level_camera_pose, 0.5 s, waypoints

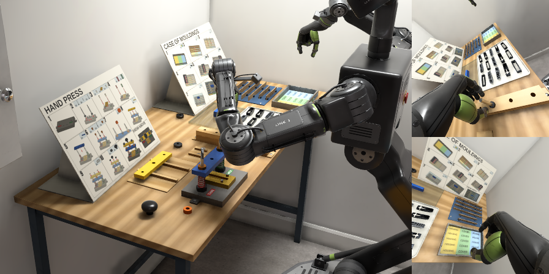R 408 597 2028, 0 100 -1, -69 1 72, 27, tips 15 18 125, 15 75 126, 7 44 74, -10 40 66, -21 39 60. L 100 713 1652, 0 100 -1, -19 -1 -98, 24, tips 15 -27 125, 21 -66 125, 4 -67 125, -12 -67 122, -28 -69 109. Base. Camera 828, 1 43 90, 100 -2 0
R602649757500600499431501572027t500500500i500500500m500500500r500500500l500500500 L525678663500600499481499402024t500500500i500500500m500500500r500500500l500500500 B500500500

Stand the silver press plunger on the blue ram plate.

Rt501500500m499500499r500500499l501500499 L525680663500600499481499402024m500501500l500499500
